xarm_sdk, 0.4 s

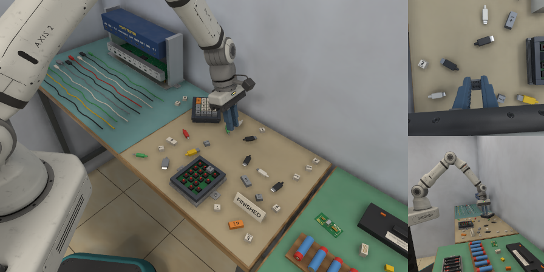R 398 -461 904, -19 -26 -95, -81 59 0, 15. Base. Camera -259 -408 1479, 72 3 -69, 9 -100 4
arm.set_servo_cartesian([397.9, -461.2, 904.3, 179.8, -18.7, -126.1])
arm.set_gripper_position(118)
base.move(0.0, 0.0, 0.0)

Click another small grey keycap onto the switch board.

arm.set_servo_cartesian([360.8, -433.5, 903.1, 179.7, -18.8, -161.7])
arm.set_gripper_position(90)
